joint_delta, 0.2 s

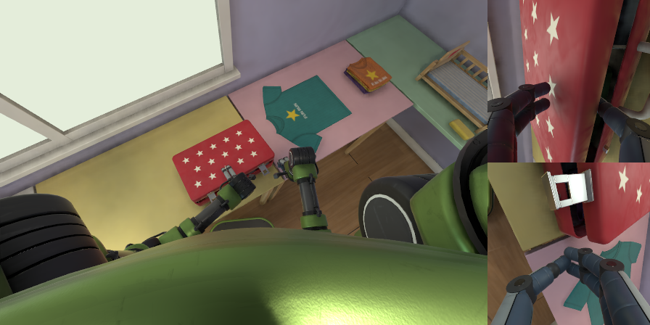R joints 2 -20 109 -3 -98 -18, 387 -212 131, 50 15 -85, 81 24 53, 0, tips 0 -6 144, 12 3 146, -12 3 146. L joints -53 -12 97 -8 -84 78, 369 34 122, 67 31 -67, -61 -28 -74, 49, tips 0 34 146, 12 -32 147, -12 -32 147. Torso joints 761. Base. Head -6 69. Camera 87 -6 1001, 36 -3 -93, -10 -100 0

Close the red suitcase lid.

Rt500501500i500499500m500499499 L497500494500505503497t500497499i500500500m500500500 B500500500 E501500
